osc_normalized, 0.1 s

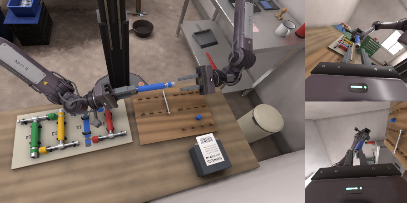R 438 14 1011, 0 98 20, 0 20 -98, 17. L 437 204 1005, 2 -100 -2, -86 -3 51, 28. Base. Camera 754 -50 1522, -44 21 -87, 23 97 11

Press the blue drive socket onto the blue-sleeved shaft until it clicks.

[0.002, 0.007, 0.002, -0.075, 0.001, 0.000, 1.00, 0.005, -0.004, -0.047, 0.129, 0.077, 0.071, 0.59, 0.000, 0.000, 0.000]
